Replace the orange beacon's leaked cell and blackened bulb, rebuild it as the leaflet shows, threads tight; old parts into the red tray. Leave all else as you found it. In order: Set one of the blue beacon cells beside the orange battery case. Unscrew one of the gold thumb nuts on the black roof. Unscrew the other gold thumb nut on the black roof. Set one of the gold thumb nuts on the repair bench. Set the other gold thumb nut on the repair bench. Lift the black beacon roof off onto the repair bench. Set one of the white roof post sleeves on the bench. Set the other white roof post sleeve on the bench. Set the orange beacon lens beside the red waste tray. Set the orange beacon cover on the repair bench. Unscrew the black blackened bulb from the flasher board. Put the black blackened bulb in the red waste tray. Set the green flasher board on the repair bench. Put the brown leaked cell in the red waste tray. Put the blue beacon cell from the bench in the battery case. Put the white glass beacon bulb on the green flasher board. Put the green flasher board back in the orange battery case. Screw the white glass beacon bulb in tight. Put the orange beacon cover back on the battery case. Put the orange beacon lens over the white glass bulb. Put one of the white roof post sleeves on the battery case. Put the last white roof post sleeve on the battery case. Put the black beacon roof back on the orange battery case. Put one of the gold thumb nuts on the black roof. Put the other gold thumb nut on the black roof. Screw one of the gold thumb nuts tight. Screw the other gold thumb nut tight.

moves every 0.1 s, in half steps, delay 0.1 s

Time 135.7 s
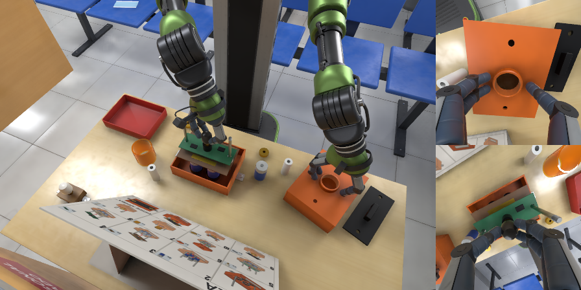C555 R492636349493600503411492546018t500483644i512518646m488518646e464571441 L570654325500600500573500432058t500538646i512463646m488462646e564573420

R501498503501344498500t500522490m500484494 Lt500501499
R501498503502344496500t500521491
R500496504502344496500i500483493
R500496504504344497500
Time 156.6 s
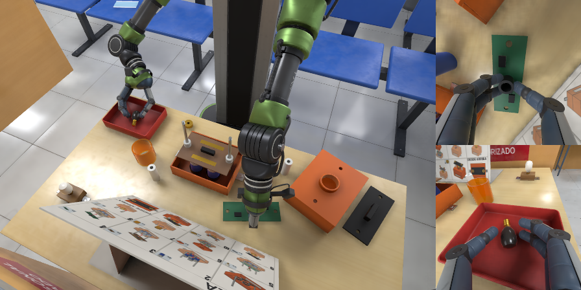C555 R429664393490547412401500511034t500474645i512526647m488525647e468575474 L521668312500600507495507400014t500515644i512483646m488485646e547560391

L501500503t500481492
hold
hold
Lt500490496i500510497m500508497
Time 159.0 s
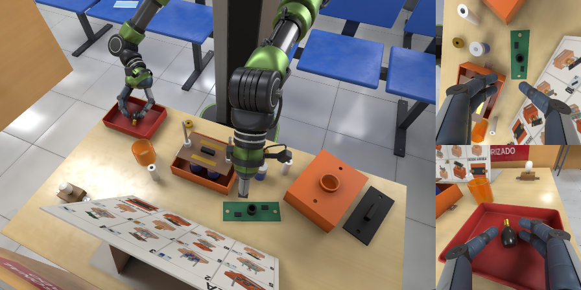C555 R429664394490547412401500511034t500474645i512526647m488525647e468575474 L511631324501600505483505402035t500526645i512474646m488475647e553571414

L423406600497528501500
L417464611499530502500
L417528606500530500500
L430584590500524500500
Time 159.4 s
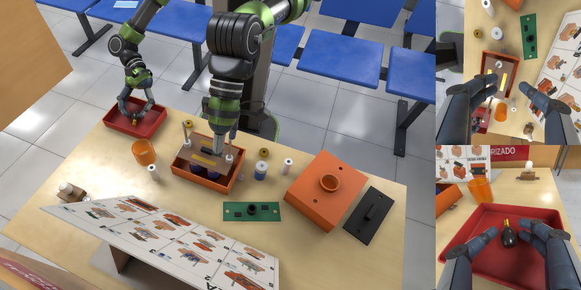C555 R429664394490547412401500511034t500474645i512526647m488525647e468575474 L499624338501600504470504405035t500526645i512474646m488475647e554573423

L444620570500520500500
L463630551
L480620530499508502500
L492592516
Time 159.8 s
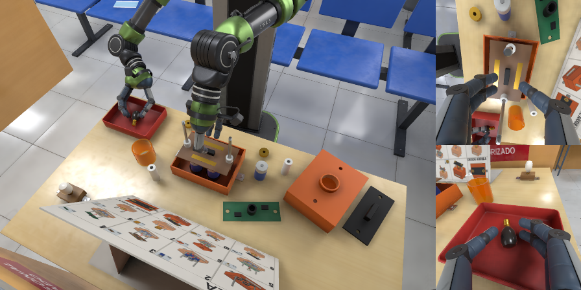C555 R429664393490547412401500511034t500474645i512526647m488525647e468575474 L492644348502600504462504408035t500526645i512474646m488475647e554574426

L498556508
L500526504
L501510503
hold
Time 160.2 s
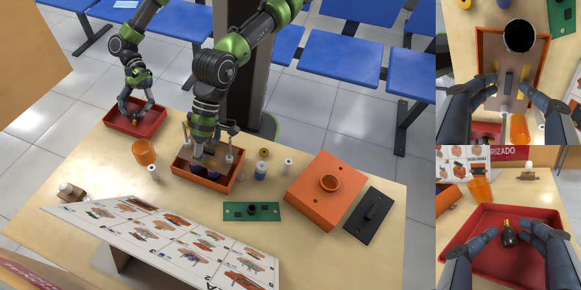C555 R429664394490547412401500511034t500474645i512526647m488525647e468575474 L491651348501600503461503408034t500526645i512474646m488475647e553573426

hold
hold
R500498500t500498500i500501500m500502500 L502500501500502500500t500496500i500504500m500504500
Lt500489500i500512500m500512500
Lt500489500
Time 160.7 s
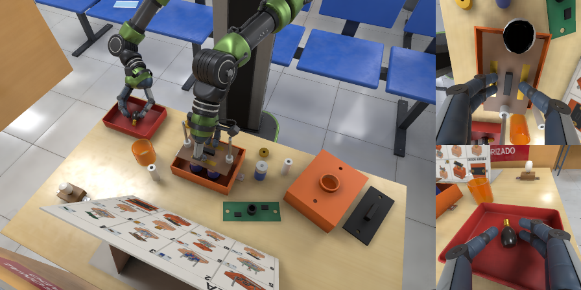C555 R429664393490547412401500511035t500473645i512526647m488526647e467575474 L491651348501600503460503408031t500525645i512476647m488476647e553573426

L503500504503502499500t500494500i500505500m500505500
Lt500490496i500508497m500508497
Lt500477489i500518492m500518492
L502500501500500500500t500467480i500527487m500527487
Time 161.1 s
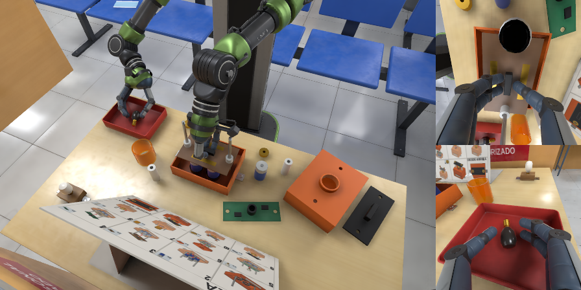C555 R429664393490547412401500511037t500472645i512526647m488527647e468575474 L491651348502600504459504409007t500512643i512487645m488487645e553573425

L500494500t500468479i500528486m500528486
L502472501t500470480i500527486m500527486
R502492501 L502444501t500471481i500526486m500526486
R502466501 L502422501t500472483i500526487m500526487
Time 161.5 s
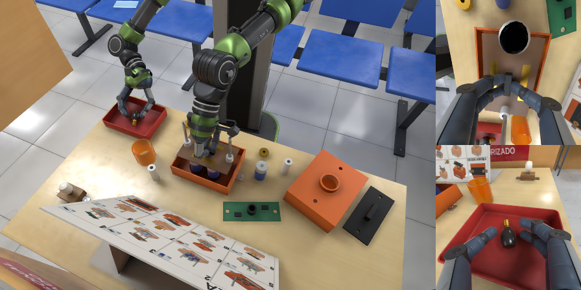C555 R429664393490547412401500511037t500472645i512526647m488527647e468575474 L491648348502600504460504409005t500510642i512488645m488488645e554574426

R508436497503500499500 L501410503t500473483i500525487m500525487
R532410480515502496500 L501406503
R561398459529504492500 L501406503t500474484
R588394437542506488500 L502406501
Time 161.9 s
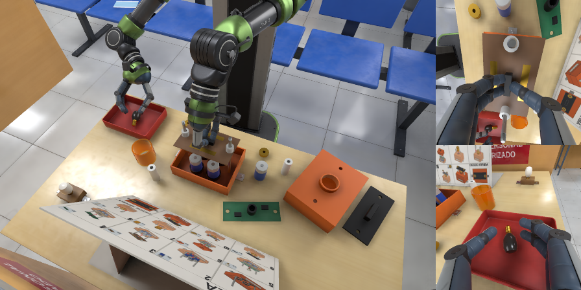C555 R431655392490551415401500511037t500472645i512527647m488527647e476573482 L491635348501600503460504409005t500510642i512488645m488488645e555574427

R605394425548508484500 L504408504
R613394418551508483500 L517410511500498500500
R617396416550510485500 L537418523500496500500
R618398414550510485500 L577444543500492500500
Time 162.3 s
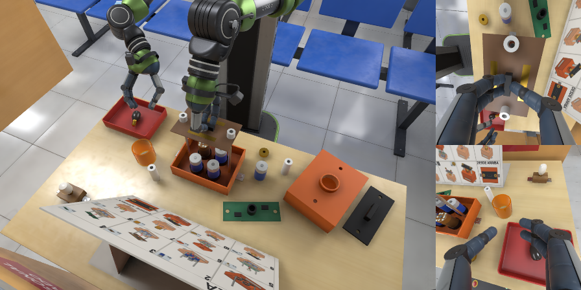C555 R449637379492576435402504517037t500472645i512527647m488527647e470571493 L494619350501600503460503408005t500510642i512488645m488488645e556574429

R620400413552510486500 L613472564500488500500t500475485i500524488
R623412412556512486500 L641494580501484498500
R627426408561512486500 L650502585500484500500
R631452405563514487500 L651504587501482498500m500524487
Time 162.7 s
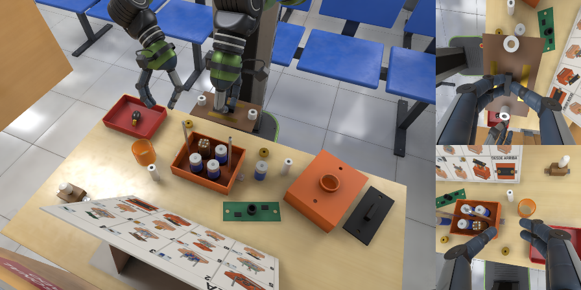C555 R469623365495592462403505525037t500472645i512527647m488527647e459575477 L513616361501600503467503406005t500510642i512488645m488488645e569575444

R629472404562514489500 L647506586500484500500
R615490415556514490500 L629504577501486498500
R592496432547510492500 L605504562501488498500
R558498460530506495500 L566500542
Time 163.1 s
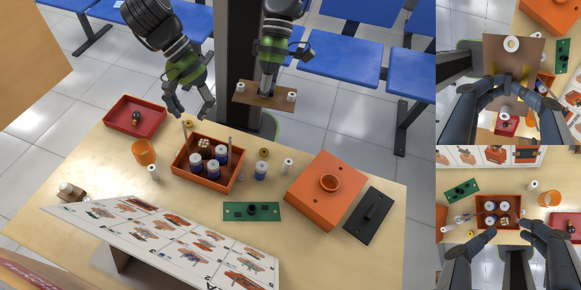C555 R486621352498600490405501532037t500472645i512527647m488527647e462572446 L533616372500600503475503403005t500510642i512488645m488488645e578571464

R530498481 L533500523
hold
hold
hold
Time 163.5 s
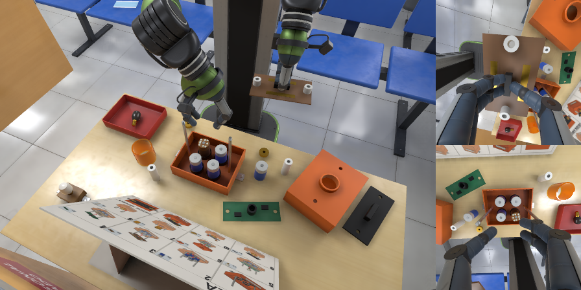C555 R492621348500600500406500534037t500472645i512527647m488527647e463571440 L539617376501600504477504403005t500510642i512488645m488488645e579570469

hold
hold
R495500513502526501500
R491504527504554502500
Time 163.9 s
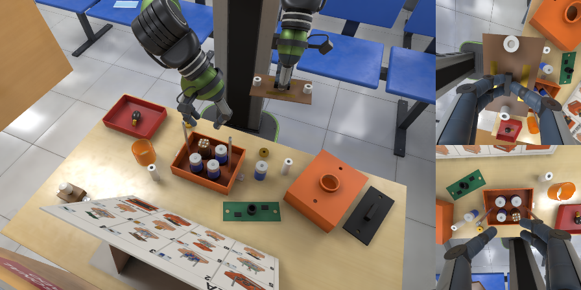C555 R491621349499600501408499540037t500472645i512527647m488527647e463571440 L539617375501600504477504403005t500510642i512488645m488488645e579570468

R486528540504580504500
R484556546505588507500 Lt500475486i500525487m500525487
R485594539504576506500
R489620526502554505500
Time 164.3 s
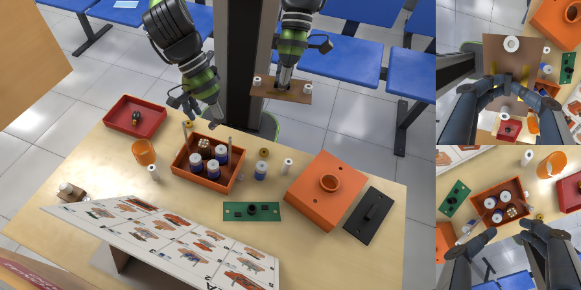C555 R489631355497600505435495576037t500472645i512527647m488527647e462573450 L539617376501600504477504403005t500510643i512488645m488488645e579570468

R494630517499534502500
R497626510499520502500
R498608508
R497588505
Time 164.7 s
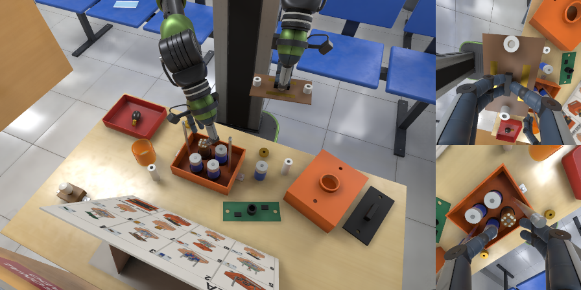C555 R488651357497600505444494583037t500472645i512527647m488527647e463573451 L539617375501600504477504403005t500510643i512488645m488488645e579570468

R498560504
R498534504 Lt500476486i500524487
hold
hold
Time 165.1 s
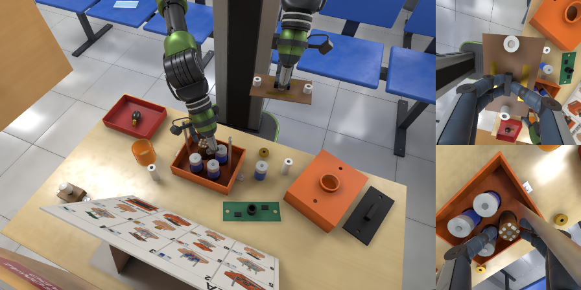C555 R488657357497600505444494583037t500472645i512527647m488527647e463573449 L539617375501600504477504403005t500510643i512488645m488488645e579570468

hold
Rt500504500i500496500m500495500
Ri500495500m500494500
Rt500505500i500495500
Rt500505500i500495500m500495500
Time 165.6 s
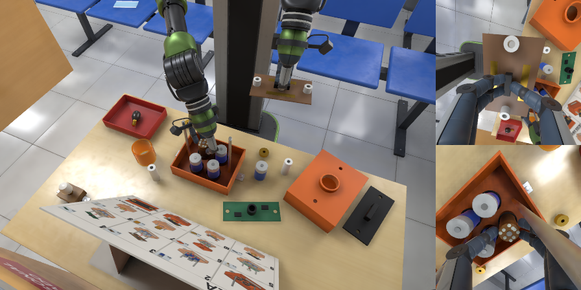C555 R488657357497600505444494583029t500476645i512523647m488522647e463573449 L539617375501600504477504403005t500510643i512488645m488488645e579570468

Rt500502500i500499500m500499500
Rt500512496i500490497m500489497
Rt500524489i500481492m500480492
R501494503t500528486i500477491m500476490
R502466501t500525488i500480492m500479491
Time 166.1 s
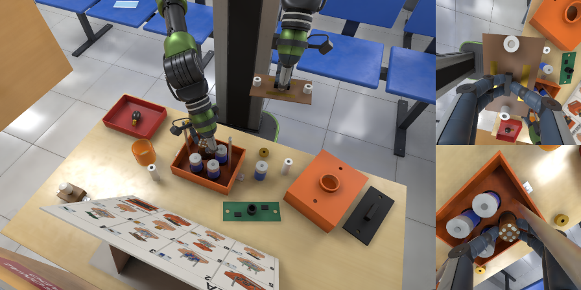C555 R488657357497600505444494583024t500479644i512520646m488520647e463573449 L539617375501600504477504403005t500510643i512488645m488488645e579570468

R502432501i500479492m500478491
R499396502
R496374504t500524489
R487354507
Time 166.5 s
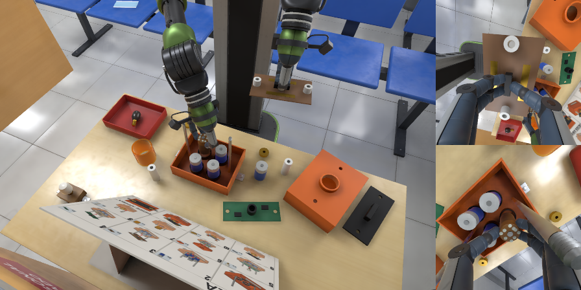C555 R488643357497600504444495583023t500480644i512520646m488520647e462574453 L539617375501600504477504403005t500510643i512488645m488488645e579570468

R482340509
R472336515
R460346522
R427398537
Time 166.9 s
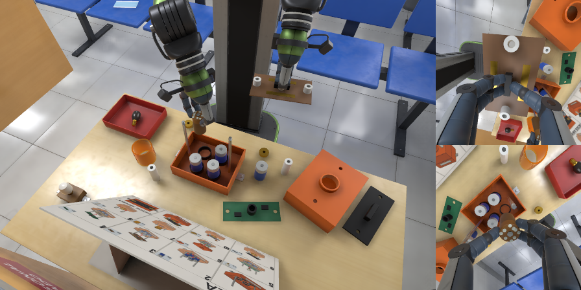C555 R484618359497600504444495583023t500480644i512520646m488520647e461574455 L539617375501600504477504403005t500510643i512488645m488488645e579570468

R396462551
R376532558
R374574559 Lt500476487i500525486m500525486
R378598559
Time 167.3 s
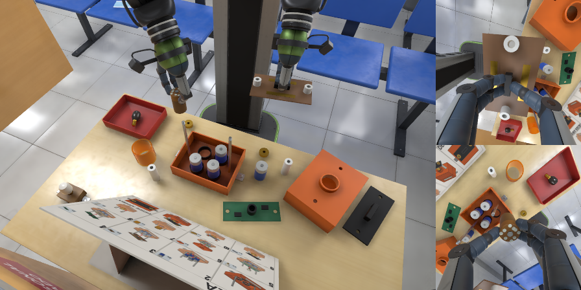C555 R467617366497600504444495583023t500480644i512520646m488520647e459575464 L539617375501600504477504403005t500510643i512488645m488488645e579570468

R381608558
R383610558
R387610555
R404612548
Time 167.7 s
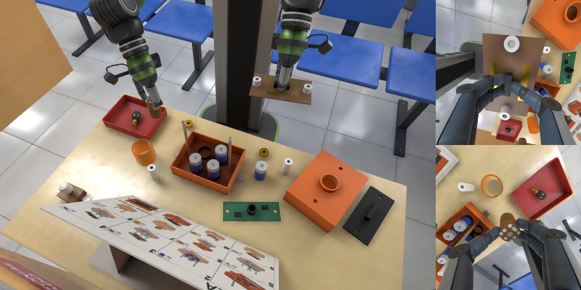C555 R448635375498600505444495583023t500480644i512520646m488520647e459575471 L539617375501600504477504403005t500511643i512488645m488488645e579570468

R426612536
R454608524
R478594513
R493566505
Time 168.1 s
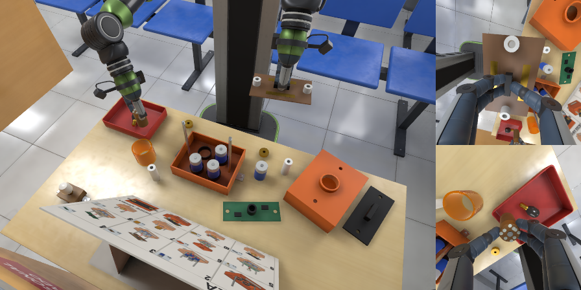C555 R438653380498600505444495583023t500480644i512520646m488520647e459575470 L539617375501600504477504403005t500511643i512488645m488488645e579570468

R499538502t500523490m500477491
hold
hold
hold
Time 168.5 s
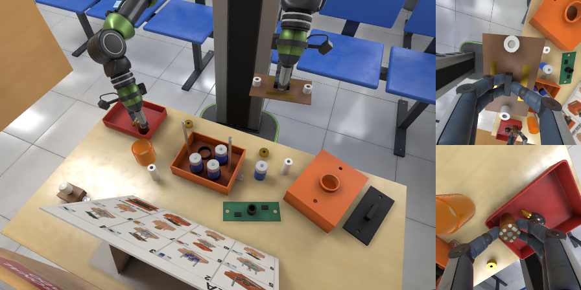C555 R438658380497600505444494583023t500480644i512520646m488520647e459575469 L539617375501600504477504403005t500511643i512488645m488488645e579570468

hold
R501500503t500512496i500489497m500488496
Rt500501500i500499500m500499500
Rt500499500i500501500m500501500
Rt500498500i500503500m500503500
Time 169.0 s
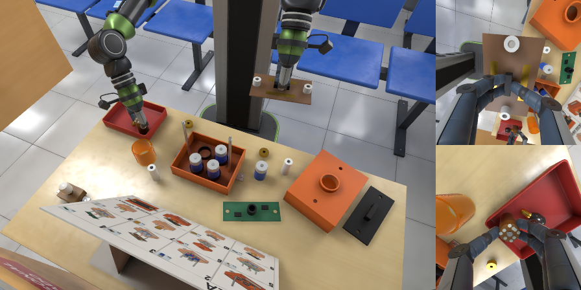C555 R438658380497600505444494583026t500478645i512521646m488521647e459575469 L539617375501600504477504403005t500511643i512488645m488488645e579570468

Rt500497500i500504500m500504500
hold
R501498503 Lt500477488
L501498503
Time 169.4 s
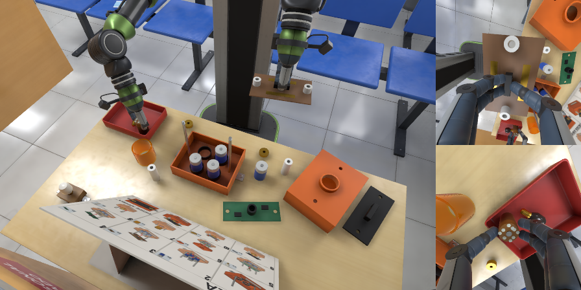C555 R438658380497600505444494583033t500475645i512525646m488525647e459575469 L539617375501600504477504403005t500511643i512488645m488488645e579570468

Ri500501500m500502500
Rt500499500i500501500
R500482500
R502454501t500498501i500501500
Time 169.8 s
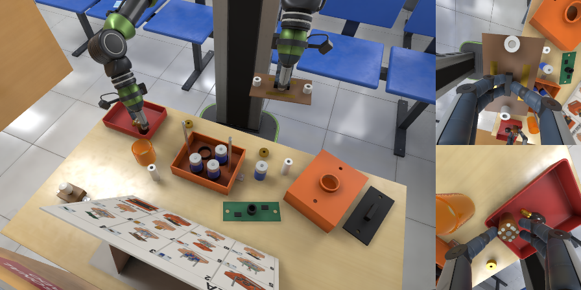C555 R438658380497600505444494583035t500474645i512526647m488526647e459575469 L539617376501600504477504403005t500511643i512488645m488488645e579570468

R514424494i500501500
R539404484
R568396472500498500500
R593396462
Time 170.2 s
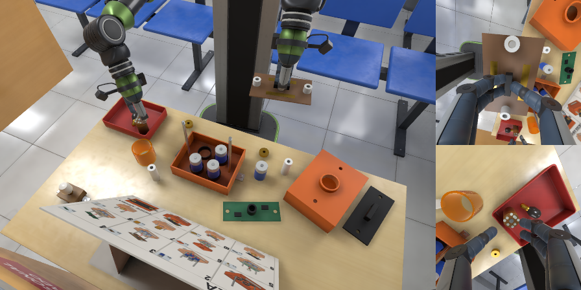C555 R443644378497600504444495583037t500472646i512526647m488526647e460575471 L539617376501600504477504403005t500511643i512488645m488489645e579570468

R606398455500496500500
R612400451
R617408450
R625418447500498500500
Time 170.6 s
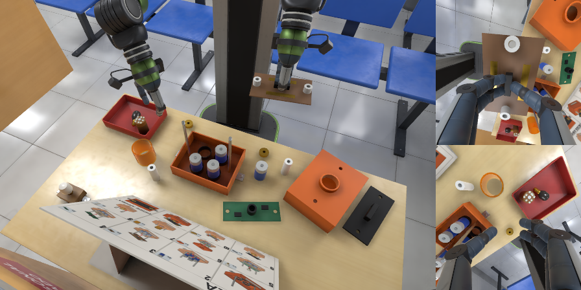C555 R462626369496600504443494582037t500472646i512526647m488526647e459575468 L539617376501600504477504403005t500511643i512488645m488489645e579570468

R632440443
R640462441501496498500
R642482440
R646492437499496497500
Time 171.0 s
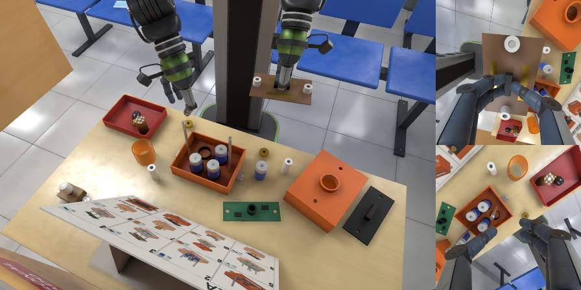C555 R482621360496600505442493581037t500472646i512526647m488526647e461574456 L539617375501600504477504403005t500511643i512488645m488489645e579570468

R646498437
R646500437498496499500
R642512440
R637532442498496499500
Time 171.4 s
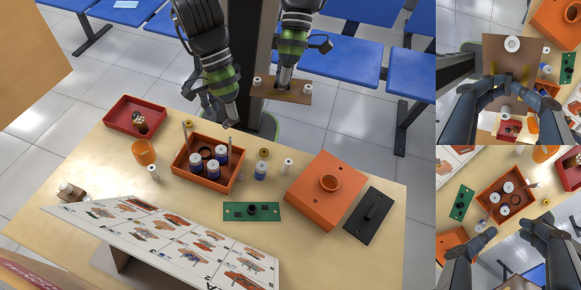C555 R508621348496600505440493580037t500472646i512526647m488526647e468571442 L539617375501600504477504403005t500511643i512488645m488489645e579570468

R622562450
R602594458
R579608468499498497500
R556602477
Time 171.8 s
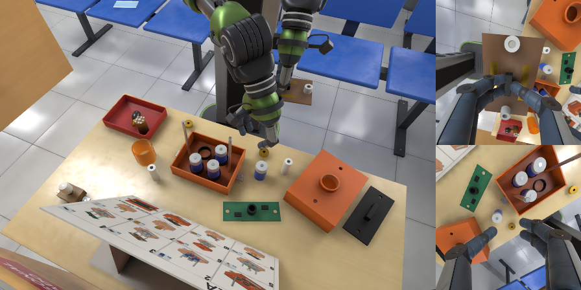C555 R524634342496600505439493579037t500472646i512526647m488526647e478565430 L540617375501600504477504403005t500511643i512488645m488489645e579570469

R537576485
R519546494
hold
hold
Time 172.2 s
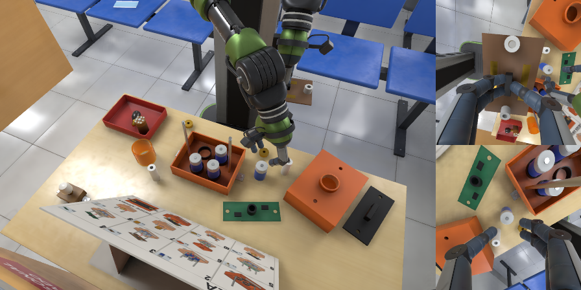C555 R529644339496600505439494579037t500472646i512526647m488526647e482561424 L540617375501600504477504403005t500511643i512488645m488489645e579570469

hold
hold
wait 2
R497498501
hold
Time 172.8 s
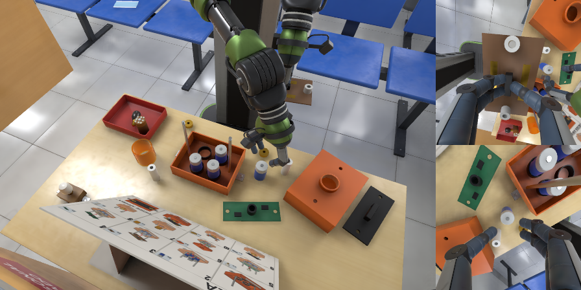C555 R529644339497600505439494579037t500472646i512526647m488526647e482561424 L540617375501600504477504403005t500511643i512488645m488489645e579570469

hold
R497500501
R497506501e500508500 L499496502e498510499
R497516501e500520500 Le499520497
R498528504e499532502 Le498534495
R498538504e500540500 Le496542494
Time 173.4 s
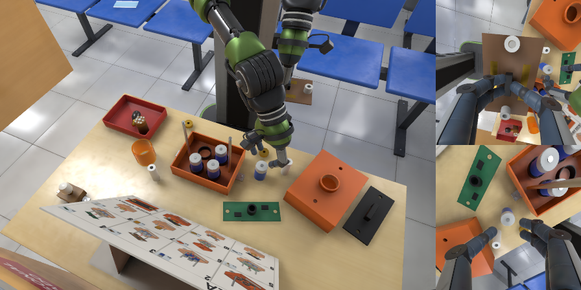C555 R529647339497600505439494579037t500472646i512526647m488526647e482563424 L540617375501600504477504403005t500511643i512488645m488489645e579572468

R498544504e500546500 Le496548491
R499546502e500548500 L498498504e496552491
R499544502e500548500 Le495552488
R499540502e500544500 L498500504e495548488
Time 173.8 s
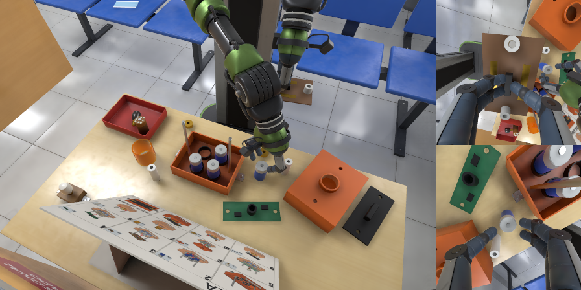C555 R529655339497600505439494579037t500472646i512526647m488526647e482570424 L540617375501600503477504403005t500511643i512488645m488489645e578580467

R499534502e500536500 Le495540488
R499524502e500526500
hold
R499504502
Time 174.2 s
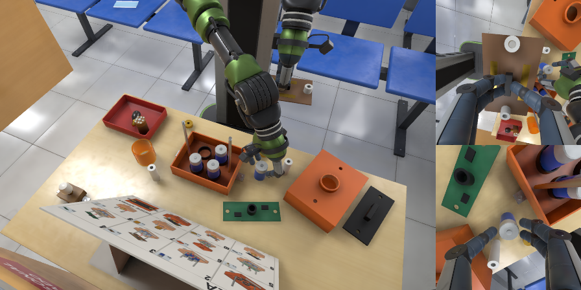C555 R529658339497600505439494579037t500472646i512526647m488526647e482576424 L540617375501600504477504403005t500511643i512488645m488489645e578586466

hold
hold
Rt500505500i500495500m500494500
R499500502
Rt500505500i500495500
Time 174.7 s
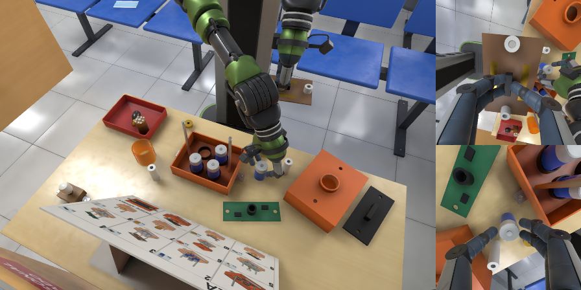C555 R529659339497600505439494579029t500476646i512523647m488522647e482576424 L540617375501600504477504403005t500511643i512488645m488489645e577586465

Rt500505500i500495500m500496500
Rt500513495i500491497m500489496
Rt500525489i500481493m500480492
Rt500528486i500478491m500477490
Rt500524489i500481493m500479492
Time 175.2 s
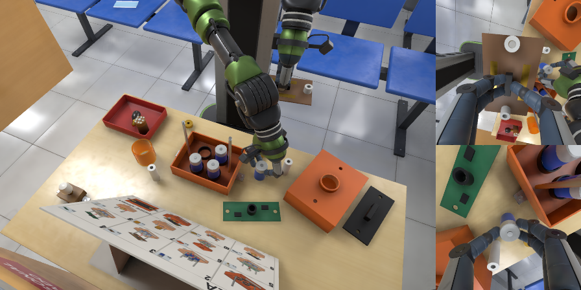C555 R529659339497600505439494579023t500480644i512521646m488521647e482576424 L540617375501600504477504403005t500511643i512488645m488489645e577586465

Ri500480493
Rt500522490
Ri500481493
hold
Rt500522491
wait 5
R499494502 L499500502
R499488502e499492502 Le501490503
R499478502e499482502 Le502478505
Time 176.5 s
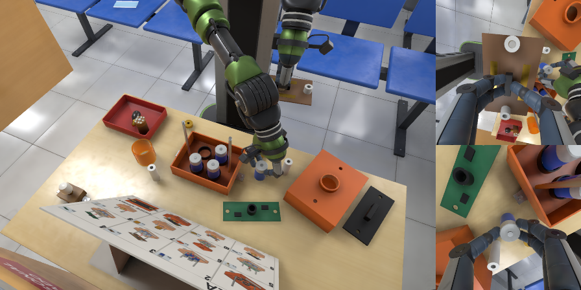C555 R529658339497600505439494579023t500480644i512521646m488521647e482575424 L540617375501600504477504403005t500511643i512488645m488489645e577586466

R499468502e500470500 Le504466509
R499458502e500460500 L498500504e505456512
R499452502e500454500 Le505450512
R499450502e500450500 Le505446512
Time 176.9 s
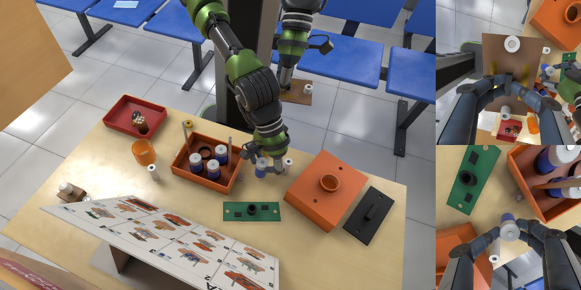C555 R529653339497600505439494579023t500480644i512521646m488521647e482570424 L540617375501600504477504403005t500511643i512488645m488489645e578579467

R498450504t500521491m500480492e500452500 Le504448509
R499454502e500456500 L498498504e503452508
R499462502e500464500 Le502462505
R499472502e500472500 L499496502
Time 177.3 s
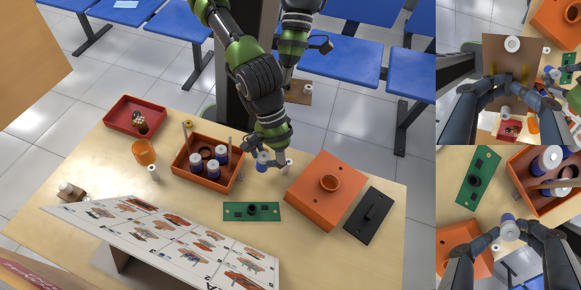C555 R529646339497600505439494579023t500480644i512521646m488521647e482563424 L540617376501600504477504403005t500511643i512488645m488489645e579572468

hold
hold
hold
hold
R487466509 L498498504
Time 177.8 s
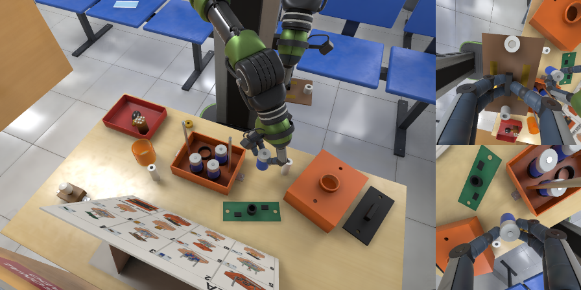C555 R529644339497600505439494579023t500480644i512521646m488521647e482561424 L540617375501600504477504403005t500511643i512488645m488489645e579570468

R475434514
R461396520497502501500
R449372526
R441358528500504500500
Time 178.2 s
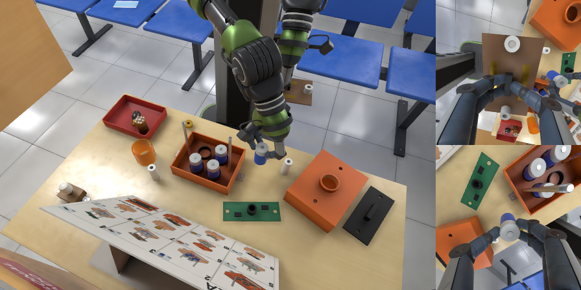C555 R524631341497600503439495579023t500480644i512520646m488521647e477566431 L540617375501600504477504403005t500511643i512488645m488489645e579570469

R432358533
R411392543502504501500
R390438550502504501500
R386510552502506501500
